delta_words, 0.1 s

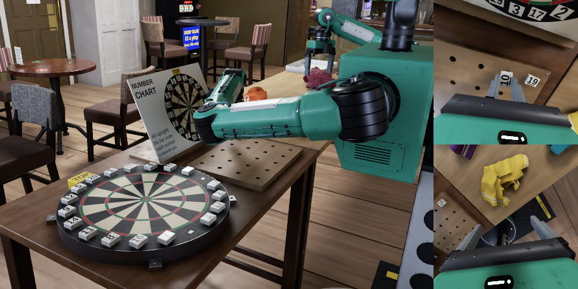R 415 294 1576, 0 100 -1, 86 0 50, 110. L 68 500 1391, 0 100 1, 43 0 90, 25. Base. Camera 545, 1 37 93, 100 -2 0

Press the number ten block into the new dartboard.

R right 0 tipaway 0 L left 9 up 26 near 32 cw 8 close 25 B500500500
